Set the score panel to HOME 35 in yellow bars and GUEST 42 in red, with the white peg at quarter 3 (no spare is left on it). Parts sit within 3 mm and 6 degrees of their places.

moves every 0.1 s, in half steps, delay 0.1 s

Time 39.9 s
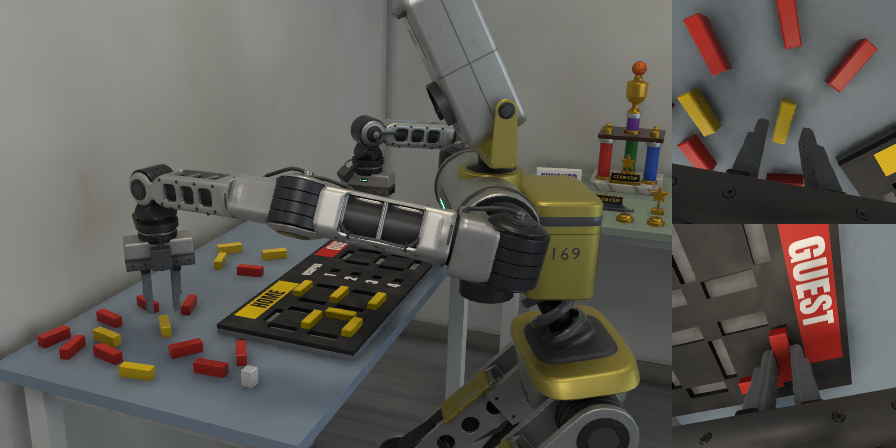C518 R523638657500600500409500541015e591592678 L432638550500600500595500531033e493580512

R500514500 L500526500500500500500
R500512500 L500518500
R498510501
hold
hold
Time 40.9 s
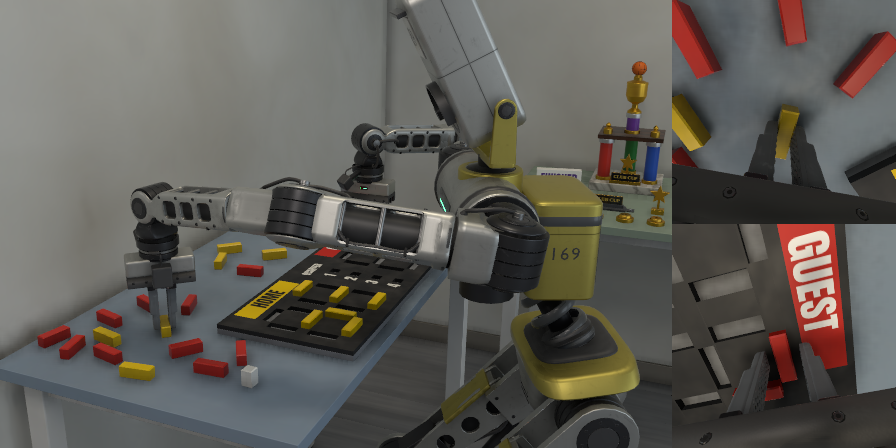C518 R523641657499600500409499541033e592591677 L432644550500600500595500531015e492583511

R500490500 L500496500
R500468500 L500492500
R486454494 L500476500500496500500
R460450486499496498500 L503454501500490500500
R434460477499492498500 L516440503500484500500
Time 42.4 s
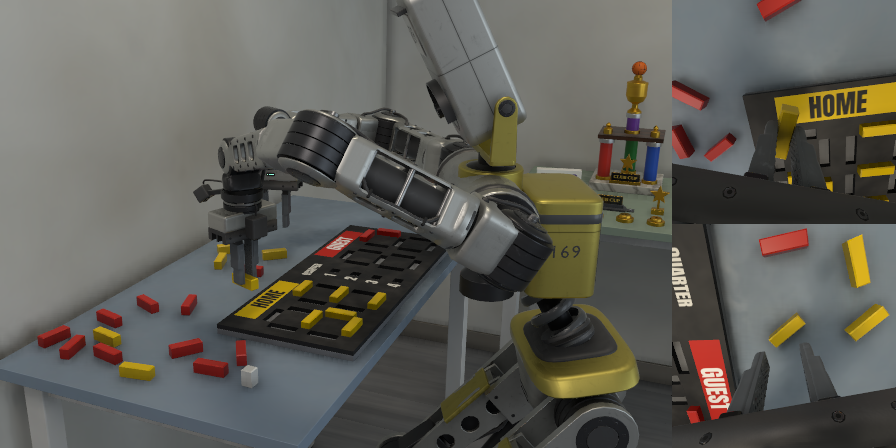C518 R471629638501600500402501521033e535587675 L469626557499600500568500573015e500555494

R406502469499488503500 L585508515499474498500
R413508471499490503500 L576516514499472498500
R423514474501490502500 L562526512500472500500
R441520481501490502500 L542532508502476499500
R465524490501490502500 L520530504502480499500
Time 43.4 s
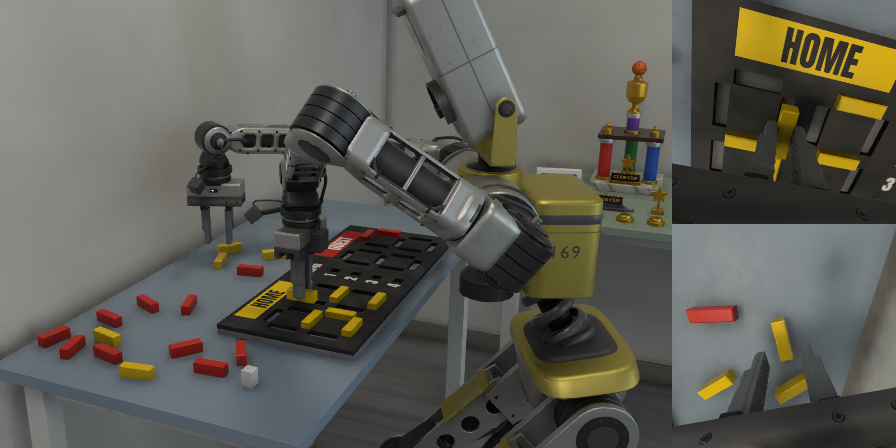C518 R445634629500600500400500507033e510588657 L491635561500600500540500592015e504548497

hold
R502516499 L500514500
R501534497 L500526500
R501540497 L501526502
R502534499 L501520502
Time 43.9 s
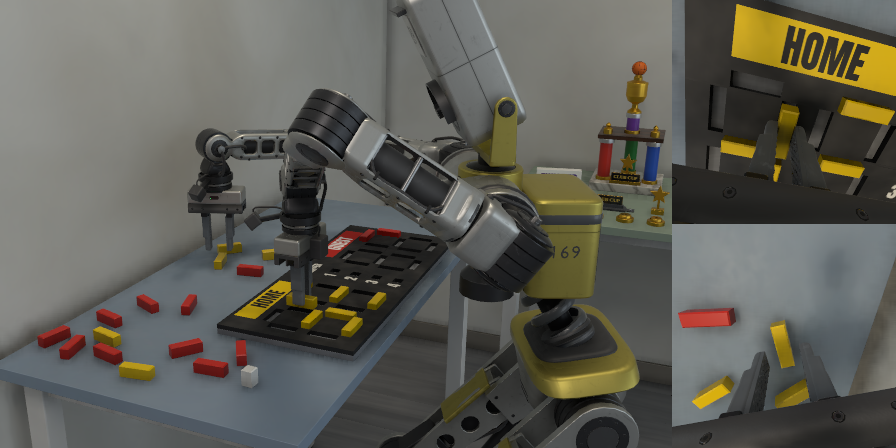C518 R445639628500600500400500507033e511589658 L490638561500600500540500592015e504549498

R500526500 L500514500
R500518500 L500512500
R500508500
L500502500
hold
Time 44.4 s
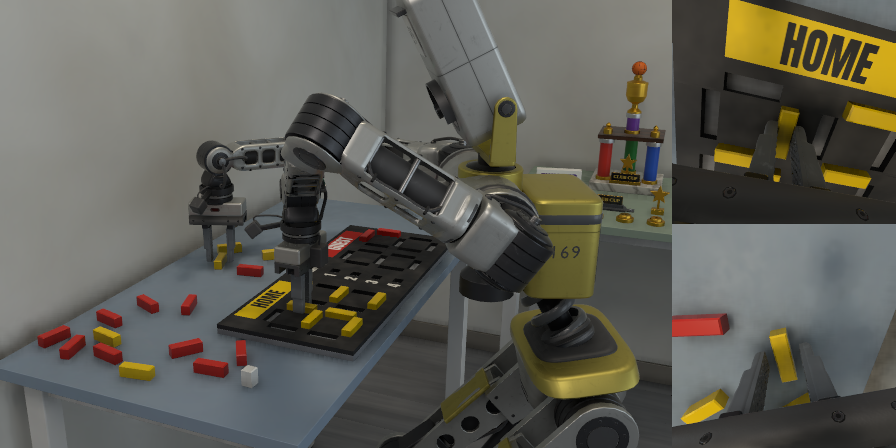C518 R445644628500600500400500507033e511592658 L490641561499600500540500592015e502550499

hold
R500500500500500500467 L500500500500500500518
hold
hold
hold
R500496500 L500488500
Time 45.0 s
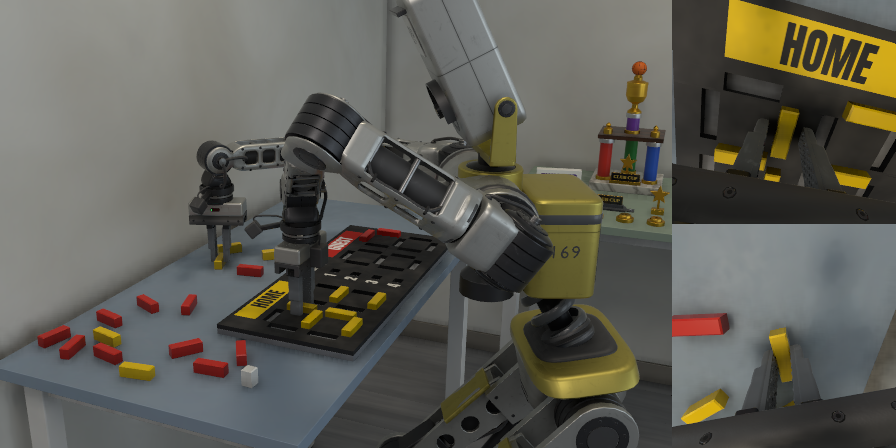C518 R445644628500600500400500507015e511592658 L490641561499600500540500592033e502550499

R500488500 L500468500
R501470497501494502500 L489454491
R505444494501484502500 L469450476500498500500
R519432479500474500500 L450460461e506492460
R538436454499466498500 L436474449500496500500e501500458
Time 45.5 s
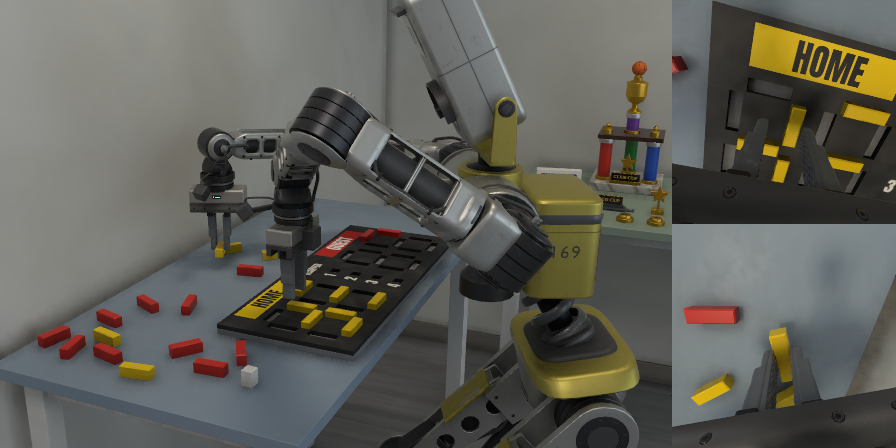C518 R446635627499600500400499499015e511589658 L486631557500600500539500592033e504548495

R553454437499462498500 L427488443e495512458
R560474426500462500500 L427496441500496500500e492518463
R563488421500462500500 L427500441500494500500
R567496420499462498500 L427500441500494500500
R567500420499462498500 L425500442498496501500
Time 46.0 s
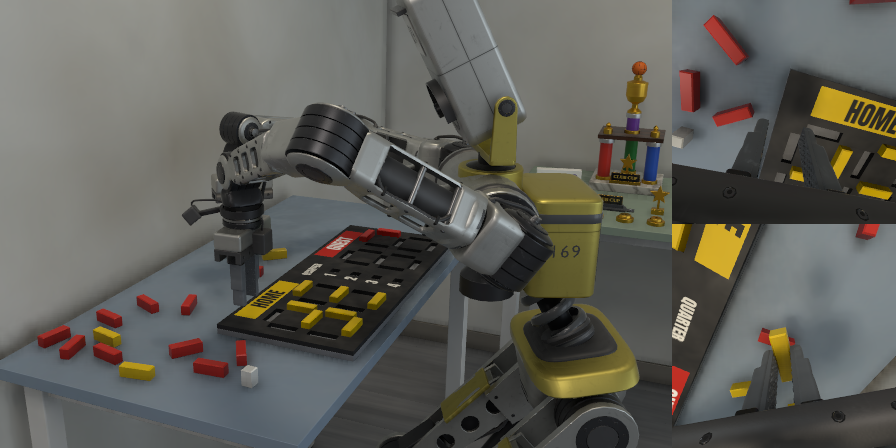C518 R462626609499600500407499464015e512585659 L466629541500600501535499594033e503551484

R567502420499462498500 L425500442498496501500
R567502420499462498500 L427500441500496500500
R567500420499464498500 L427500441500496500500
R567502420500464500500 L427502443500494500500
R565504421500462500500 L427504443501494502500
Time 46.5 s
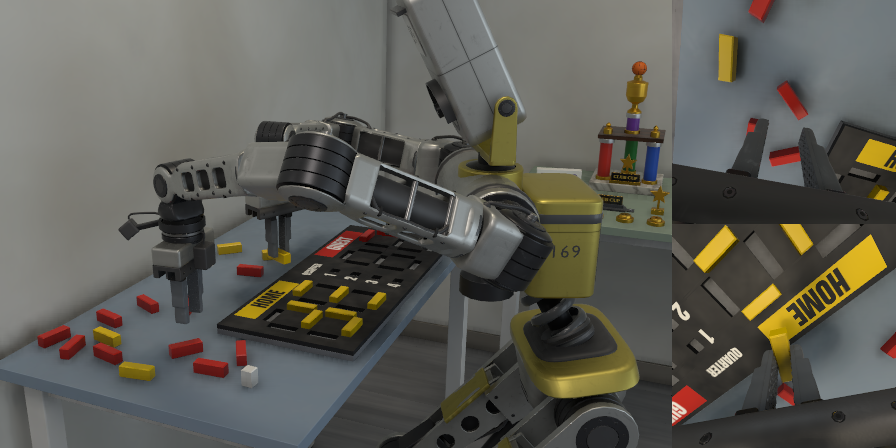C518 R481626587500600500426500433015e508585654 L446629525500600500532500595033e500558479

R559512427499462498500 L431508447499496503500
R551526437499462498500 L439514452498496501500
R537534457497464499500 L454520466500496500500
R518534477498470501500 L472522479501496502500
R508524491500480500500 L489518491
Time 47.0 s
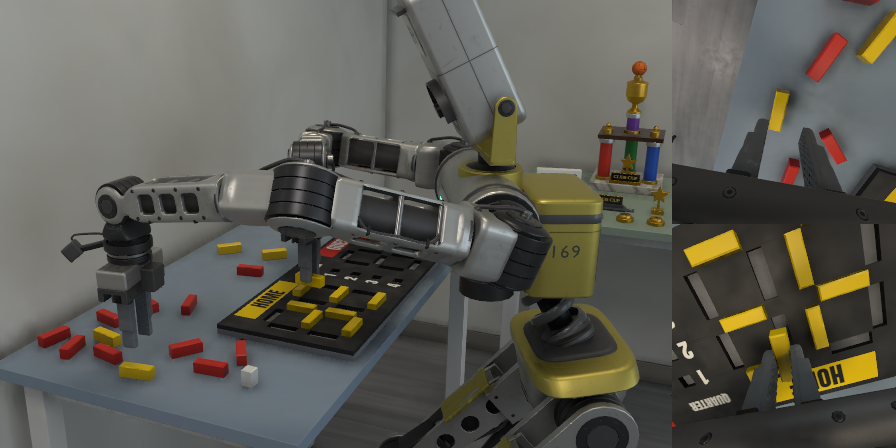C518 R494632571500600500454500411015e500587642 L430632512500600501527499596033e495568482

R503512497500490500500 L495508497
R500502500
hold
hold
hold
R500500500506500513500e496480489 L502518499
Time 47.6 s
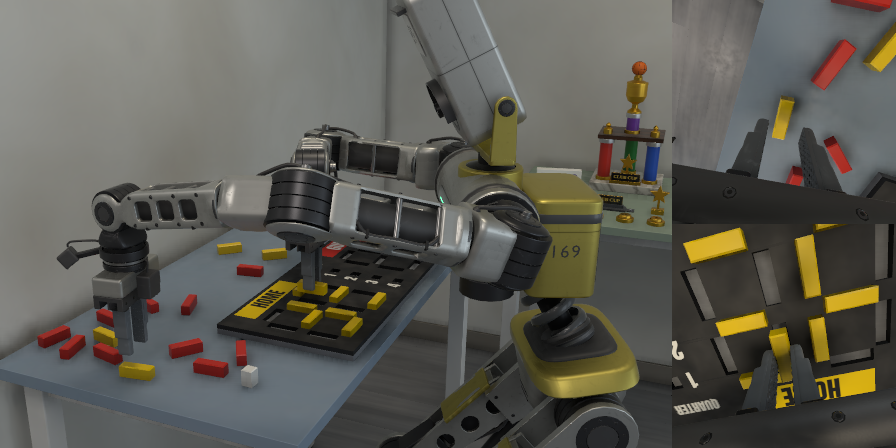C518 R495635570500600500460500408015e500589642 L429634511500600500527500596033e495570482

R500500500513500527500 L503536497499500498500
R500500500515502533500 L503542497
R502502499514502531500 L502534499
R502502499514500531500e488468464 L503526501
R502502499514500531500e491452459 L500516500
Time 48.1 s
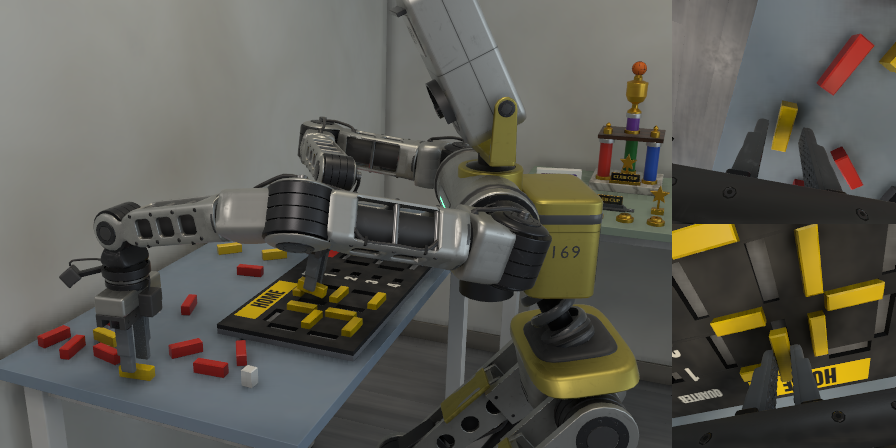C518 R495635570477597510459500409015e497583636 L430642511500600500527500596033e494574482

R502502499514500531500e492448450
R502502499514500531500e494448443 L500502500
R502504499516500531500e497450430
R504506499516500531500e500454420
R503506497514500531500e504458415
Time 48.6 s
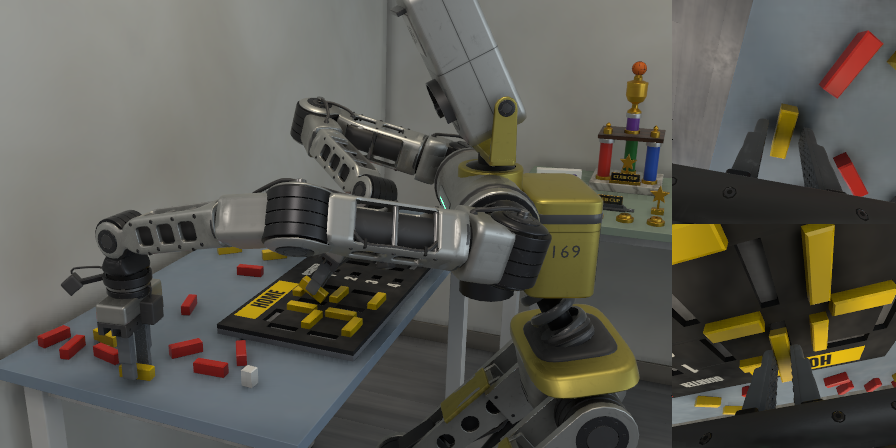C518 R495636570450583522459500409015e496570621 L430644511500600500527500596033e494575482

R504508499514500529500e508464412
R504522499509500522500e509478417
R502534499507500515500e507494431
R502540499e504508455
R502544499498500494500e496520482
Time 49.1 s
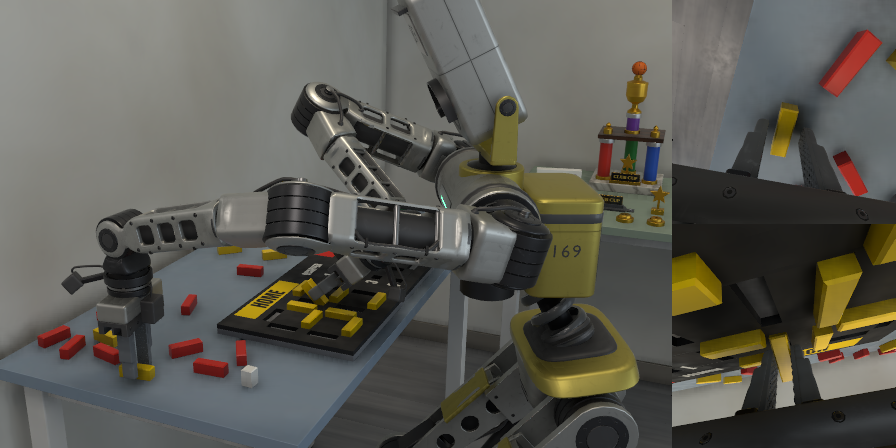C518 R496638570430564531459500409016e498561598 L430644511500600500527500596033e494574482

R502534499
R502540499
hold
hold
hold
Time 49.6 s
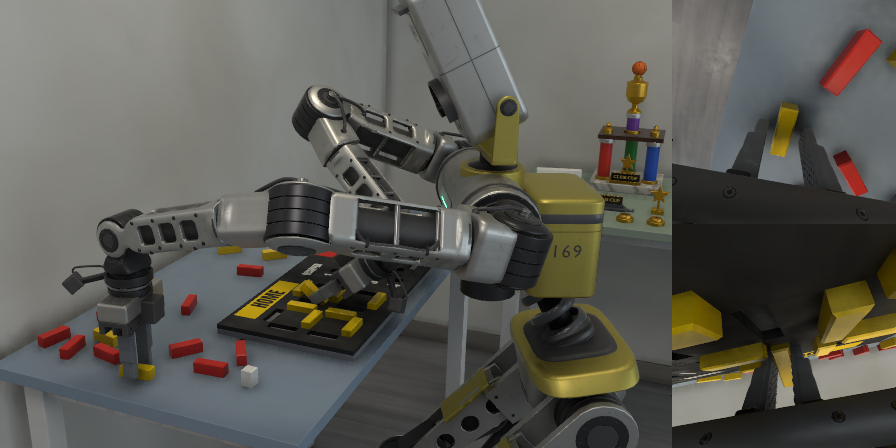C518 R496640570427560533459500409015e498562594 L430644511500600500527500596033e494574482

hold
L496502499
L494502500
hold
hold
hold
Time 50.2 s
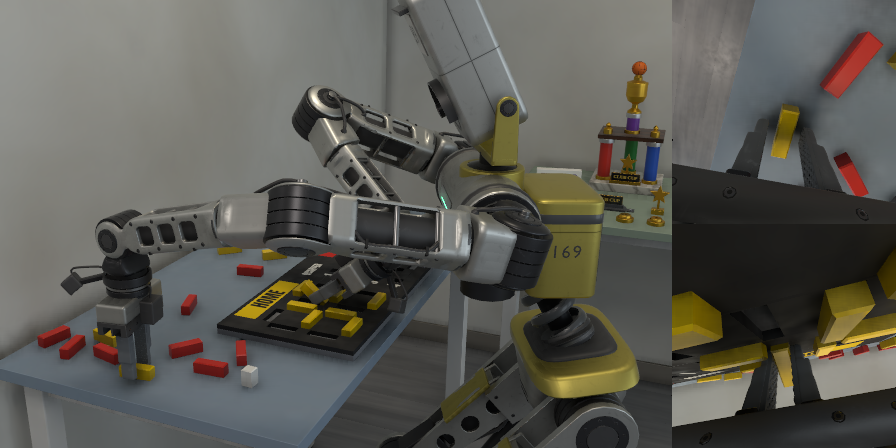C518 R496640570427560533459500409015e498562594 L430644511500600500527500596033e494575482

R502534499
R502526499
R502518499
R502512499
hold
hold
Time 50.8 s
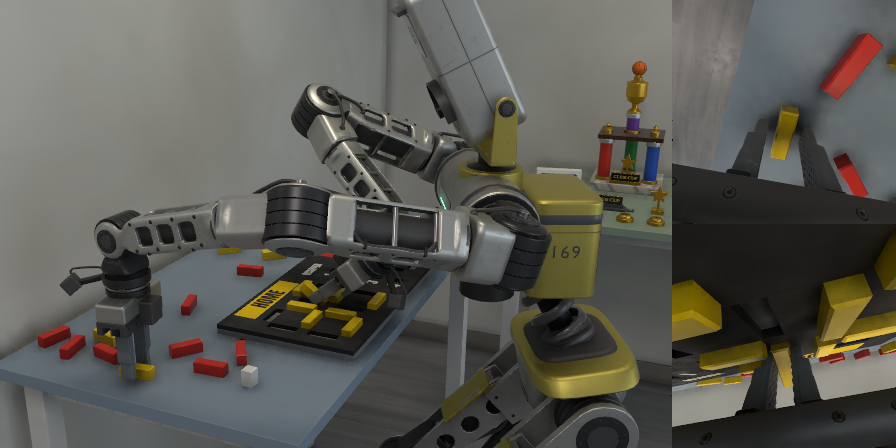C518 R496640570430564532459500409015e498561596 L430644511500600500527500596033e494575482

R502516499
R502520499498498492500
R502526499497498490500
R502530499
R502536499
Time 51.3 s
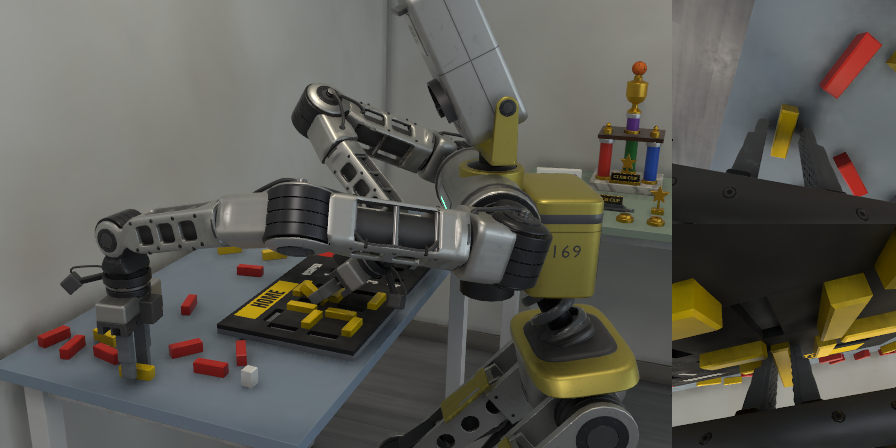C518 R496640570429564532459500409015e498561597 L430644511500600500527500596033e494575482

R502540499
R502546499
R502550499
R502552499
R496502501499500498500
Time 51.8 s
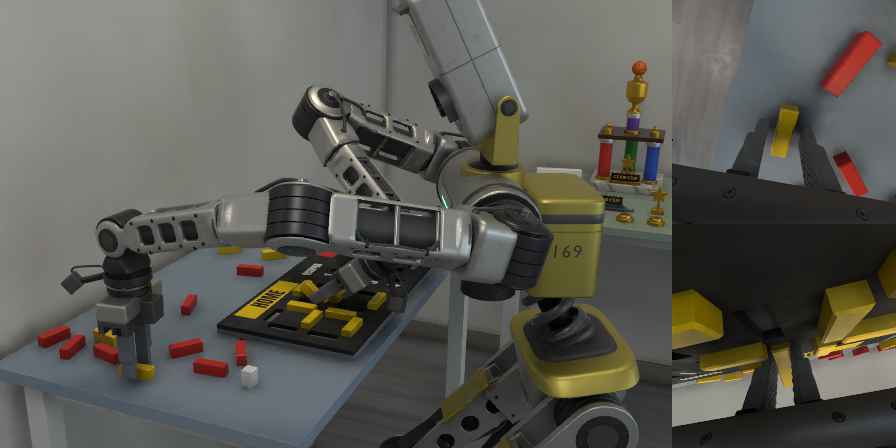C518 R496640570427561532459500409015e498562595 L430644511500600500527500596033e494575482

hold
hold
hold
hold
R502496499
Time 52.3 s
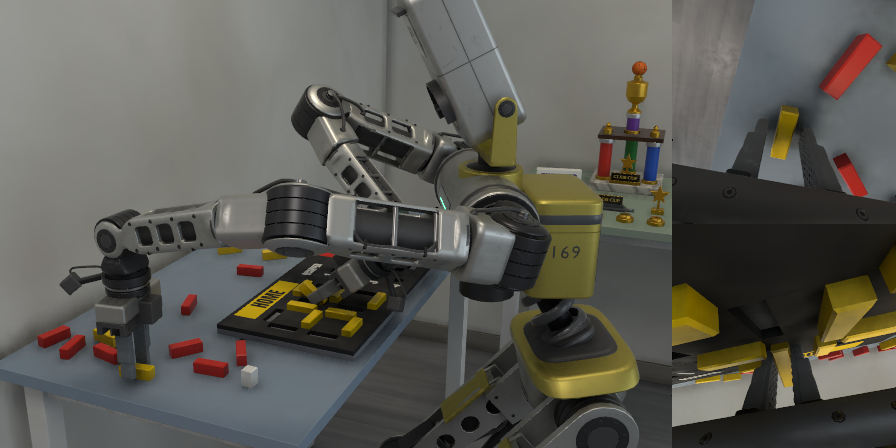C518 R496640570428561532459500409015e499561595 L430644511500600500527500596033e494575482

R502488499e508480499
R500482500499500496500e513468508
R500480500494500489500e513466527
R502478512490500480500
R504478526486500471500
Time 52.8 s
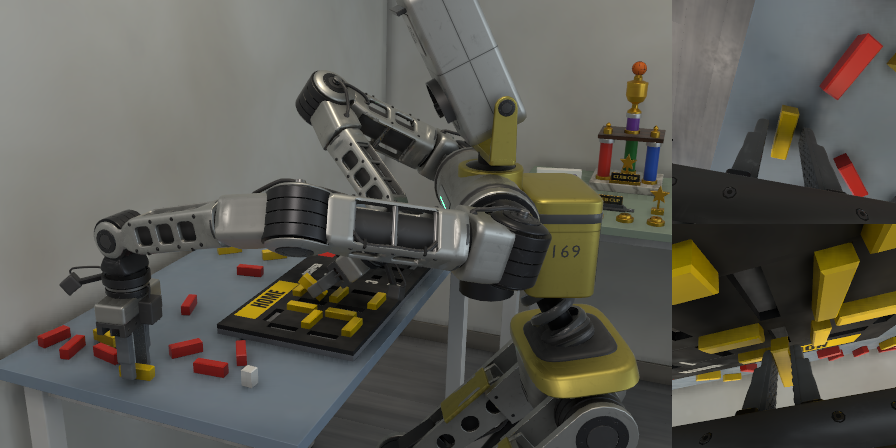C518 R496636570430565531459500409015e501556598 L430644511500600500527500596033e494575482

R504484545485500467500
R500490561485500467500e522514657
R502498571485500467500e536530661
R502504573487500466500
R504506564488500470500
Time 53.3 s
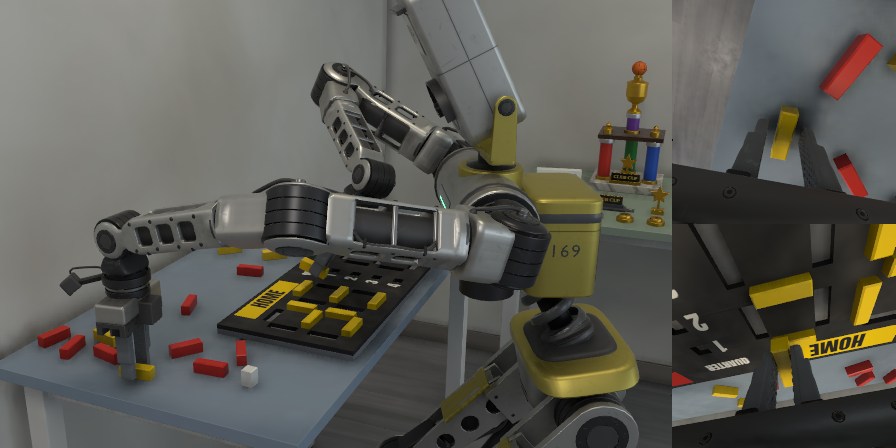C518 R496632583453586520459500409015e506556636 L430644511500600500527500596033e494575482

R502510554487500473500
R502510539491500478500
R502508525495500483500
R501506510497500490500
hold
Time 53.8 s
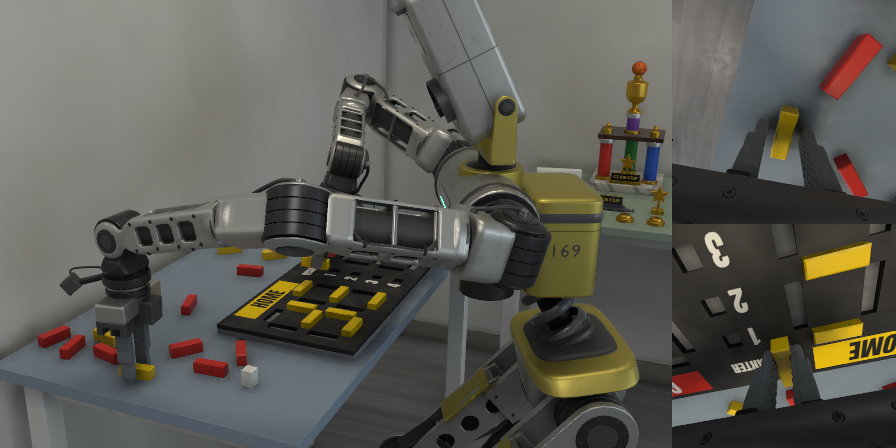C518 R497635596476597511460500409015e519565659 L430644511500600500527500596033e494575482

hold
R500500500
R501502502
R501510502
R501520502498500501500
R500524500
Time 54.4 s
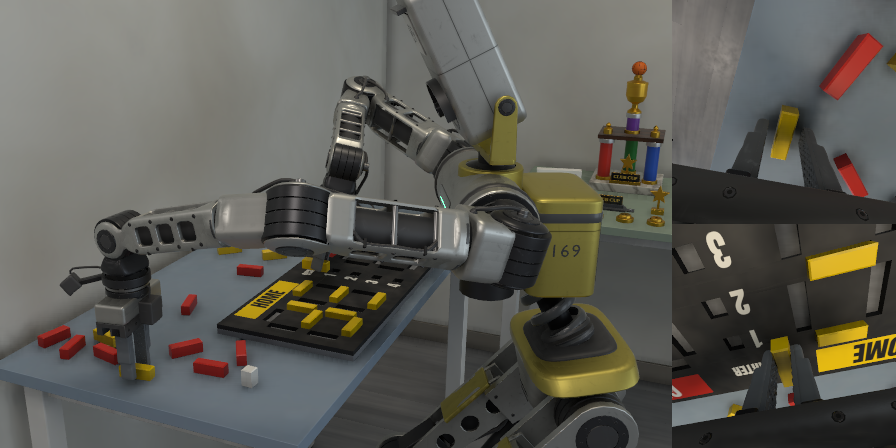C518 R497636596477597511459500409015e519566660 L430644511500600500527500596033e494575482

R500522500
R500516500
R500510500
hold
R500502500500500500518
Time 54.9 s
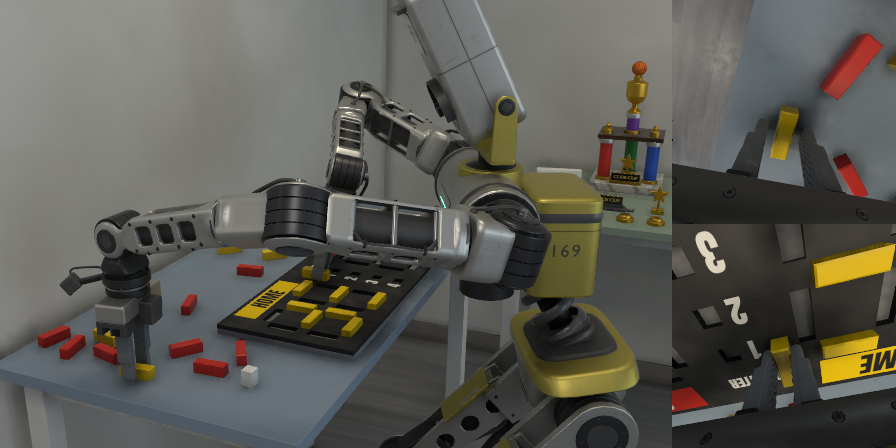C518 R497640597476597510460500409015e518568660 L430644511500600500527500596033e494575482

hold
R500502500
hold
R500500500499500498500
R498498501494500487500
R496494501490500474500
